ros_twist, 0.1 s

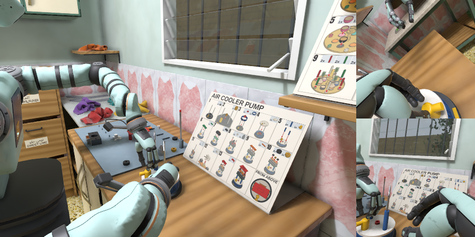R 379 -345 163, 13 74 -66, 90 19 39, 12, tips 13 27 104, 18 52 106, 4 52 105. L 419 -161 99, 0 0 -100, -34 94 0, 15, tips 13 -24 104, 18 -50 105, 3 -52 105. Base. Camera 203 -765 464, 45 83 -32, 88 -48 -1

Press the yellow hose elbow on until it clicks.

right_twist: {linear: {x: 0.000, y: 0.000, z: 0.000}, angular: {x: 0.00, y: 0.00, z: 0.00}}
right_gripper: {position: 0.012}
right_thumb: {thumb_x: 0.000, thumb_y: 0.000, thumb_z: 0.000}
right_index: {index_x: 0.000, index_y: 0.000, index_z: 0.000}
right_middle: {middle_x: 0.000, middle_y: 0.000, middle_z: 0.000}
left_twist: {linear: {x: 0.000, y: 0.000, z: 0.000}, angular: {x: 0.00, y: 0.00, z: 0.00}}
left_gripper: {position: 0.008}
left_thumb: {thumb_x: 0.001, thumb_y: -0.015, thumb_z: 0.000}
left_index: {index_x: 0.000, index_y: 0.019, index_z: 0.001}
left_middle: {middle_x: 0.000, middle_y: 0.017, middle_z: 0.000}
cmd_vel: {linear: {x: 0.000, y: 0.000}, angular: {z: 0.00}}
